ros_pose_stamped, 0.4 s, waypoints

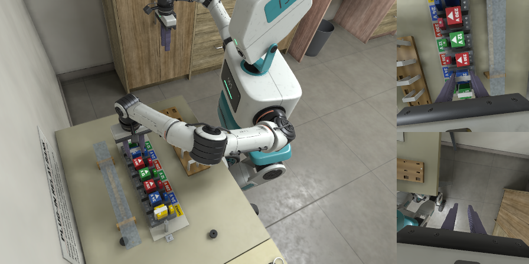R 334 -390 192, 0 0 -100, 25 -97 0, 31. L 520 107 78, 0 0 -100, 96 27 0, 43. Base. Camera 478 678 952, -20 -57 -80, -97 21 10
right_pose: {position: {x: 0.3344, y: -0.3901, z: 0.1922}, orientation: {x: -0.992, y: -0.127, z: 0.000, w: 0.001}}
right_gripper: {position: 0.0307}
left_pose: {position: {x: 0.5195, y: 0.1073, z: 0.0775}, orientation: {x: 0.604, y: 0.797, z: 0.001, w: 0.001}}
left_gripper: {position: 0.0427}
base: {forward: 0.0000, left: 0.0000, turn_left: 0.000}

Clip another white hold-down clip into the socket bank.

right_pose: {position: {x: 0.3344, y: -0.3900, z: 0.1924}, orientation: {x: -0.992, y: -0.127, z: 0.000, w: 0.001}}
left_pose: {position: {x: 0.5195, y: 0.1072, z: 0.0795}, orientation: {x: 0.604, y: 0.797, z: 0.002, w: 0.001}}
left_gripper: {position: 0.0577}
base: {forward: 0.0000, left: 0.0001, turn_left: 0.000}
